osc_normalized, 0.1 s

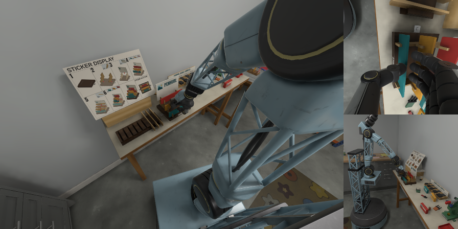R 547 -14 941, 37 15 -92, 85 34 40, 8, tips 0 1 168, 30 32 178, 0 32 178, -30 32 178. Base. Camera 17 182 1508, 65 -18 -74, -27 -96 0

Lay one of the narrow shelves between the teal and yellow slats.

[-0.067, 0.023, 0.018, 0.002, 0.006, -0.086, 0.90, 0.000, 0.000, 0.000, 0.000, 0.000, 0.000, 0.000, 0.000, 0.000, 0.000, 0.000, 0.000, 0.000, 0.000, 0.000]
